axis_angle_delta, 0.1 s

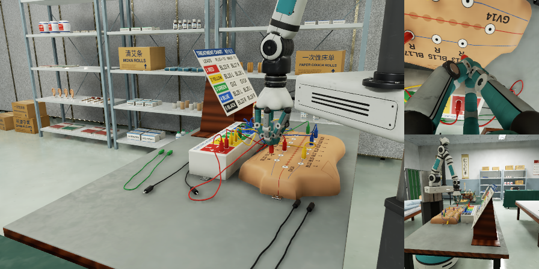R 334 160 129, 0 0 -100, -1 100 0, 7, tips 0 -9 149, 4 1 149, 4 12 149, -9 10 147, -10 -2 145. Base. Camera -447 630 395, 91 -30 -27, -32 -95 -1

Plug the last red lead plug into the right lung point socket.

position: -0.7 -0.7 -0.4; rotation: -0.66 0.75 0.07 0.1; gripper: 0.0; thumb: 0.0 1.1 -0.6; index: -1.1 0.1 -0.6; middle: -0.5 -1.3 -0.8; ring: 0.7 -0.7 -0.6; little: 0.6 0.1 -0.4
base: 0.0 0.0 0.0
